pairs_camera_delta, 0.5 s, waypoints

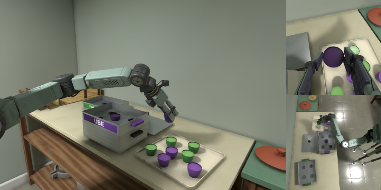R 118 80 874, 53 64 56, 56 23 -79, 52. Base. Camera 485, 2 -96 -27

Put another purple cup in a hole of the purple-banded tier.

position x=-160 y=-61 z=+60 rotation rx=-0.1 ry=-4.4 rz=-1.0 grip=-4 | base forward=+0 left=+0 turn_left=+0.0
